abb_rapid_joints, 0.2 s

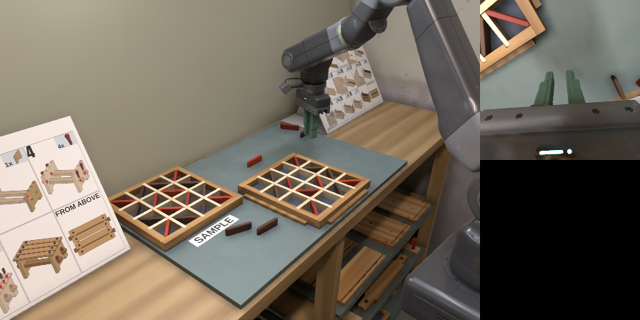R joints 8 47 70 0 63 -79, 626 -143 79, 0 0 -100, 95 -31 0, 18. Torso joints 487. Base. Camera -85 767 575, 66 -59 -46, -67 -74 -1
MoveAbsJ [7.8,47.4,70.1,0.1,62.6,-79.5], vmax, fine, tool0;
g_MoveTo 17.8;
Set_torso [486.8];
Set_base [0.0,0.0,0.0];

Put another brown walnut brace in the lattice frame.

MoveAbsJ [10.7,52.2,60.7,0.4,67.0,-90.5], vmax, fine, tool0;
